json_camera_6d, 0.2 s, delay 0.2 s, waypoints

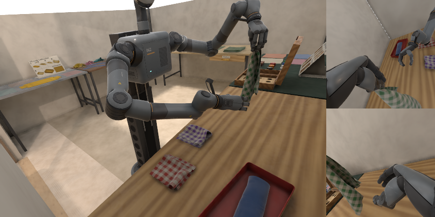R 364 -41 797, 56 -4 83, 82 18 -55, 36, tips 17 21 124, 26 73 124, 6 73 125, -15 73 121. L 460 -305 824, 10 91 41, -3 -41 91, 0, tips 13 -40 124, 24 -48 124, 6 -50 126, -13 -48 121. Base. Camera 1379, -11 -88 -47
{"right": {"position": [0.364, -0.041, 0.797], "rotation": [0.127, -0.983, -0.132, 0.817, 0.179, -0.548], "gripper": 0.036, "thumb": [0.017, 0.021, 0.124], "index": [0.026, 0.073, 0.124], "middle": [0.006, 0.073, 0.125], "ring": [-0.015, 0.073, 0.121]}, "left": {"position": [0.460, -0.305, 0.824], "rotation": [-0.994, 0.108, 0.014, -0.031, -0.405, 0.914], "gripper": 0.000, "thumb": [0.013, -0.040, 0.124], "index": [0.024, -0.048, 0.124], "middle": [0.006, -0.050, 0.126], "ring": [-0.013, -0.048, 0.121]}, "base": [0.000, 0.000, 0.000]}

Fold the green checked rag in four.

{"right": {"position": [0.387, -0.047, 0.802], "rotation": [0.096, -0.972, -0.213, 0.793, 0.204, -0.574], "gripper": 0.035, "thumb": [0.017, 0.022, 0.124], "index": [0.026, 0.073, 0.125], "middle": [0.006, 0.072, 0.124], "ring": [-0.015, 0.073, 0.121]}, "left": {"position": [0.454, -0.304, 0.823], "rotation": [-0.987, 0.030, 0.157, 0.130, -0.418, 0.899], "gripper": 0.000, "thumb": [0.020, -0.068, 0.111], "index": [0.023, -0.033, 0.117], "middle": [0.006, -0.040, 0.121], "ring": [-0.013, -0.048, 0.121]}, "base": [0.000, 0.000, 0.000]}
